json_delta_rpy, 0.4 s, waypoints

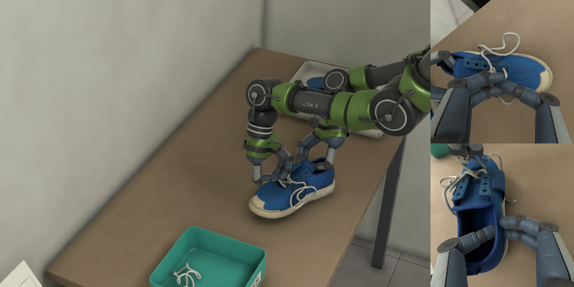R 484 16 56, 37 56 -74, 83 -55 -1, 1, tips 0 -12 128, 12 5 129, -12 8 131. L 513 131 93, -34 -22 -92, 42 84 -35, 0, tips 0 4 128, 12 -4 131, -12 -2 130. Base. Camera 23 1438 1213, 37 -72 -59, -89 -45 -1

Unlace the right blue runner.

{"right": {"position": {"x": -2.3, "y": -2.2, "z": -7.8}, "rotation": {"roll": -0.1, "pitch": 0.2, "yaw": -0.2}, "thumb": {"thumb_x": 0.0, "thumb_y": 14.9, "thumb_z": -9.7}, "index": {"index_x": 0.0, "index_y": -9.3, "index_z": -5.5}, "middle": {"middle_x": 0.0, "middle_y": -13.9, "middle_z": -9.2}}, "left": {"position": {"x": -1.8, "y": 2.1, "z": 2.6}, "rotation": {"roll": 0.4, "pitch": 0.6, "yaw": -0.2}, "thumb": {"thumb_x": 0.0, "thumb_y": -14.7, "thumb_z": -11.9}, "index": {"index_x": 0.0, "index_y": 14.0, "index_z": -9.3}, "middle": {"middle_x": 0.0, "middle_y": 11.7, "middle_z": -7.8}}, "base": {"forward": -0.1, "left": -0.2, "turn_left": 0.0}}
